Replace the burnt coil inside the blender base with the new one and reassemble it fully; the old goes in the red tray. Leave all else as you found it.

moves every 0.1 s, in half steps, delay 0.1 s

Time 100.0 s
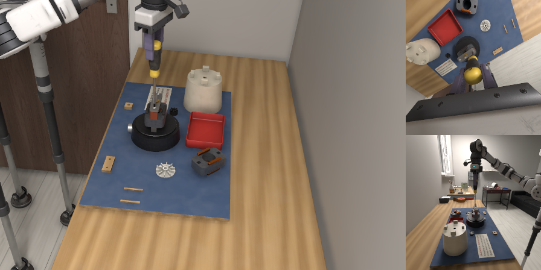C538 R480633495500600500459500409032e405607457

R500486500500552500500
R497492501498592499500e478454515
R499498502498610499500e473446520
R501500503500614500500e483464514
R501500503500616500500e491480509
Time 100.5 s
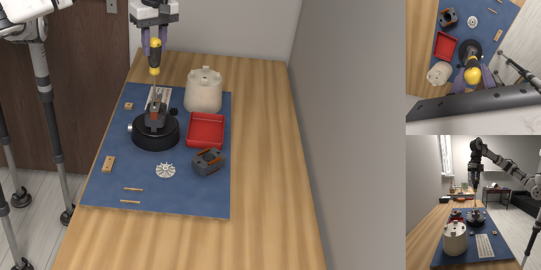C538 R480631495500600500407500464032e400597461

R501500503500616500500e498494504
R501498503498614499500e500500500
R502498501498614499500e500500500
R502500501500614500500e503504499
R502500501501616498500e504508497
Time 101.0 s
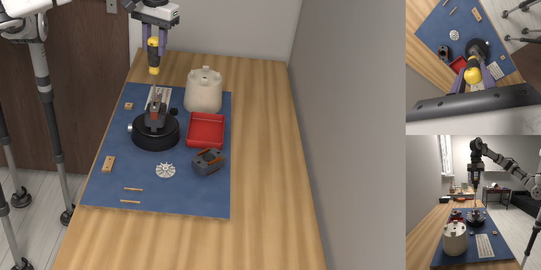C538 R480631496500600500430500572032e400596461

R502500501500616500500e499496502
R503500499500614500500e502496501
R503500499498614499500e503500499
R503500499498616499500e502500501
R503500499500616500500e504502500
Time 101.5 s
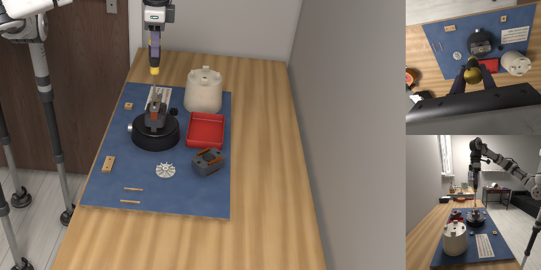C538 R481631496500600500519500598032e401596461

R501498498500616500500e501498503
R501500498500614500500e499496502
R501500498500614500500e501502498
R499500497500616500500e502506496
R499500497500616500500e497500501
